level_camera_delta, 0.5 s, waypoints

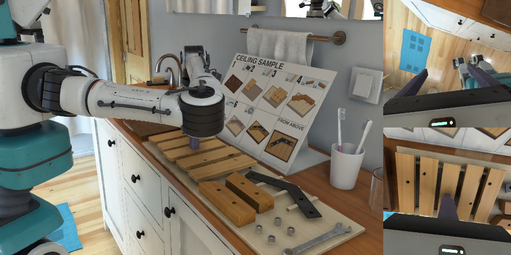R 3 397 890, 0 100 -1, 50 0 -87, 0. L -587 216 1200, 0 100 0, 83 0 -57, 128. Base. Camera 439, 0 36 93, 100 1 0

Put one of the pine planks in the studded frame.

R500473500500500500501 L500500500 B500500500
